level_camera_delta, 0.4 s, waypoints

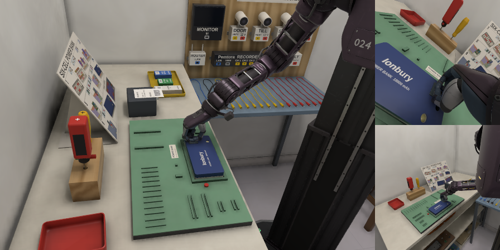R 54 560 748, 0 100 -7, -98 -1 -17, 0, tips 14 34 89, 17 42 90, 6 37 58, -8 34 52, -18 33 47. Base. Camera 603, 4 55 83, 100 -7 0

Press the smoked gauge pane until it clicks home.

R500489500501500499507t501489502i498513502m500500502r500500502l500499501 B500500500
